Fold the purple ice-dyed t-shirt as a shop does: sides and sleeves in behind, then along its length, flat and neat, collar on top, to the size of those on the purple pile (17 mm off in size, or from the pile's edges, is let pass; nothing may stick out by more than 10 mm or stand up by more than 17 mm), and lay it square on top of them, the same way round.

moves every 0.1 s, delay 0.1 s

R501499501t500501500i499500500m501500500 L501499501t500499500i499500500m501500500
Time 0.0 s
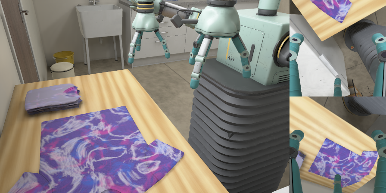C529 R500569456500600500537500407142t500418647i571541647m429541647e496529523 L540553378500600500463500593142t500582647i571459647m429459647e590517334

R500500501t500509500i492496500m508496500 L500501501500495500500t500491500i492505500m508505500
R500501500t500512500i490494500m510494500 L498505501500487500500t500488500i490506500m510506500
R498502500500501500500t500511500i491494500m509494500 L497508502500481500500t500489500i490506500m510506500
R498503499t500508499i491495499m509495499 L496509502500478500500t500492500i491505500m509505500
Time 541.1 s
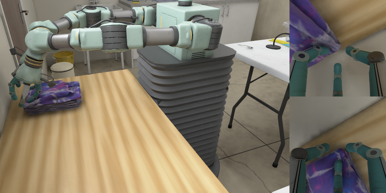C529 R368609474458589483553539575041t500472647i524514647m475516646e434550540 L381609439458589484537500407040t500528647i525487647m476486646e475548437

Rm496500503 Li502497502
hold
Rm496500502 Li502497502
Rm496500502
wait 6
Rm495501501
hold
Li504497502
hold
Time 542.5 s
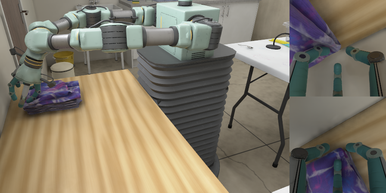C529 R368609473458589483553539575040t500472647i524514647m476514646e434550540 L381609439458589484537500407039t500528647i524486647m476486646e475548437

hold
Rm495502502 Li504497501
hold
hold
Li504497502
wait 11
Rm495502503
Li504497503
hold
hold
Rm495502502
hold
hold
hold
Li504497502
Rm495502501
hold
Li505497501
hold
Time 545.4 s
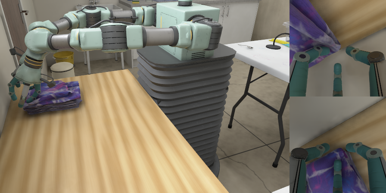C529 R368609473458589483553539575040t500472647i524514647m476514646e434550540 L381609439458589484537500407039t500528647i524486646m476486646e475548437

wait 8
Rm495503503
Li505498503
hold
hold
hold
Li505497502
R500503500 L500502499
R500500500 L500500499
R500496500m495503502 L500496500
R500491501 L500491500
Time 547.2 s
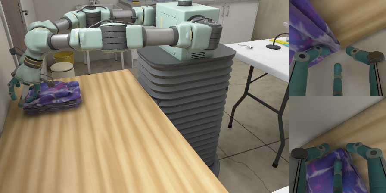C529 R368608473458589483553539575040t500472647i524514647m475514647e434549540 L381609439458589483537500407040t500528647i525486647m476486646e475548437

R501486501m496502501 L501485500
R501480501 L502480501
R502479501m499500500 L503479501i500499500
R503485501m502498499 L503484501i497501498
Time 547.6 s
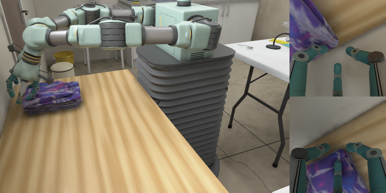C529 R367604473458589484553539575043t500472647i524514647m472516648e434547541 L380604439458589483537500407043t500528647i529484649m476486646e475546436

R503492501m504498498 Li496502498
hold
Rm502499499
hold
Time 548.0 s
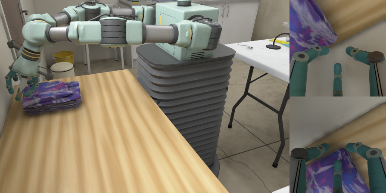C529 R367602473458589484553539575040t500472647i524514647m475515647e434545541 L380602439458589483537500407040t500528647i525485647m476486646e475543437

hold
hold
L503498500
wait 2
L503499501
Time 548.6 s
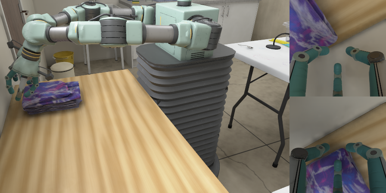C529 R367602473458589484553539575040t500472647i524514647m475514647e434545541 L381601439458589483537500407040t500528647i525485647m476486646e475543436

hold
hold
R503497502497499500500t500497500i502501500m498501500 L504496499502501502500t500503500i502499500m498499500
R504494504495499499500t500489500i510506500m491505500 L506494499505501503500t500511500i509495500m490495500
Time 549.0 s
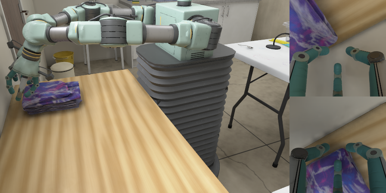C529 R368602473458589483553539575040t500472647i524514647m475514647e434545541 L381602439458589483537500407040t500528647i525485647m476486646e476543436

R505492506492498499500t500481500i517510500m484509500 L507492498507502505500t500519500i516491500m483491500
R505491506491498498500t500476500i522513500m478512500 L508492499508502505500t500524500i521488500m478487500
R506491506490497498500t500478500i520511500m480511500 L509492498508503506500t500522500i520489500m480488500
R505492507489497498500 L509492498509503506500
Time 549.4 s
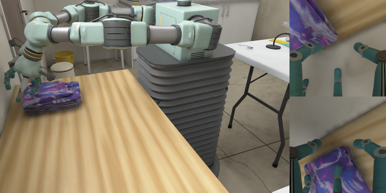C529 R369599475460588474552545572082t500450647i542524647m458524647e432544548 L382599438453588491535509407081t500550647i542476647m458476647e479542429

R506492507488497498500 L509492498510503506500
R506493506488498498500 L509493499510503506500
R506494505488497498500 L509494500511503507500
R506495505488497498500 L508496500511503507500
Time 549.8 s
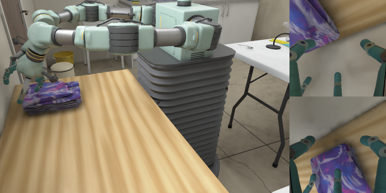C529 R370597476463584461551553567103t500440647i551529647m449529647e430546559 L385597438446584503530522407102t500560647i551471647m449470647e485544419

R506498504487497498500 L508498500511503507500
R507499503487497497500 L507500502511503506500
R507502502487497497500 L507502503511503506500
R507503501488497497500 L506503504511503506500
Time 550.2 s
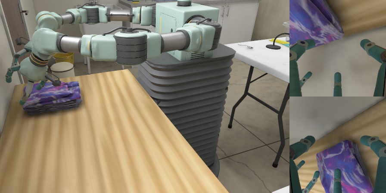C529 R372597477467578447551562560103t500440647i552529647m449529647e428551568 L387597439440578516525537410103t500560647i551471647m449470647e490548411

R507505500489497497500 L506505504511503506500
R507505499489497497500 L506505505510503506500
R507505498490497498500 L506506505509503505500
R506506499490497498500 L505505504508503505500
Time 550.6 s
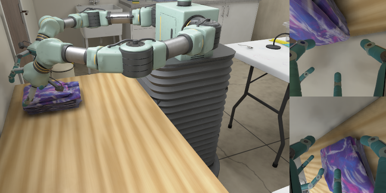C529 R374598476472572436551567553103t500440647i552529647m449529647e428557574 L388598440435571527518549415103t500560647i551471647m449470647e495555406

R506505499491498498500 L504505504508502504500
R505505499492498498500 L504504504507502504500
hold
hold
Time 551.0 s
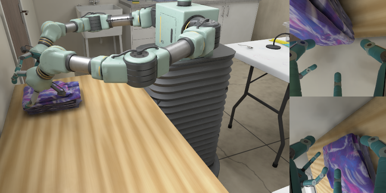C529 R376600476476565428552571547103t500440647i552529647m449529647e429564577 L389600442433565535513558420103t500560647i551471647m449470647e498561403

hold
R502498501 L501499501
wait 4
R501498500
L501498501
hold
hold
R501499500 Li485508500m514508500
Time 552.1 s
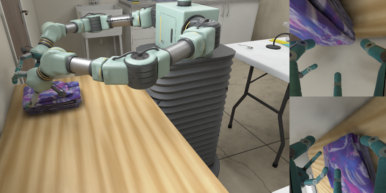C529 R376601476476565428552572547103t500440647i552529647m449529647e429565578 L389601442432564536513558420103t500560647i551471647m449470647e498562403

Li489506502m510505502
Li493504503m506503503
Li494503503m506503503
Li493504502m506504503
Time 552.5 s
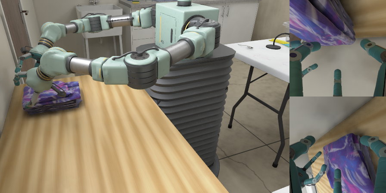C529 R376601475476565428552572547103t500440647i552529647m449529647e429565577 L389601442432564536513558420089t500560647i542476649m457475648e498562403

Li491505501m509505502
Li490506500m510506500
Li490506500m511507500
Li490506499m511507499
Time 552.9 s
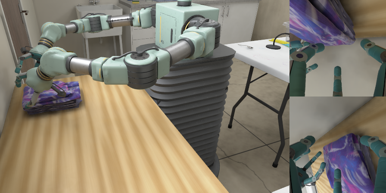C529 R376601475476565428552572547103t500440647i552529647m449529647e429565577 L389601442432564536513558420076t500560647i533481651m465480651e498562403

Li490506499m510506499
Li490506499m511506499
Li490506498m510506498
Li490506498m510506498
